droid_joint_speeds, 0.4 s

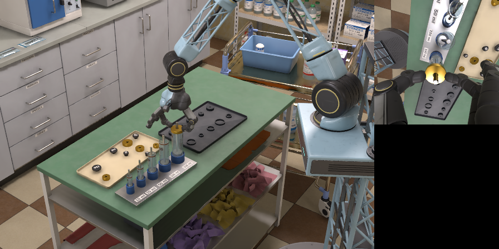R joints 39 36 36 116 -33 39 40, 634 -108 174, 0 0 -100, 93 -37 0, 40, tips 0 -35 158, 30 108 170, 0 28 160, -30 107 170. Torso joints 626. Camera 464 1643 1300, 6 -84 -53, -100 -7 0

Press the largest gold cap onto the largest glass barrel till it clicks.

[-0.03, 0.03, -0.04, 0.00, -0.03, -0.04, 0.02, 0.72, 0.000, -0.016, 0.010, 0.000, 0.003, 0.000, 0.000, 0.020, 0.009, 0.000, 0.001, -0.003, 0.000]
